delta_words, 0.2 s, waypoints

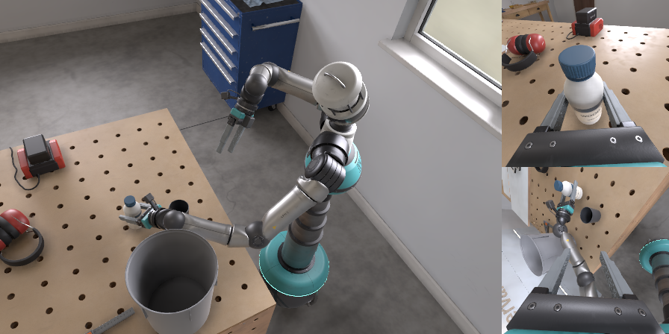R -11 877 838, -37 81 -45, 53 58 62, 58. L -340 1121 740, -78 45 43, 49 3 87, 54. Camera 2094, 6 75 66, 100 -8 0

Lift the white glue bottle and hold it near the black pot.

R left 15 down 12 near 33 tipnear 1 cw 13 tipright 7 L right 18 up 27 near 1 tipnear 2 cw 3 tipleft 1 close 9
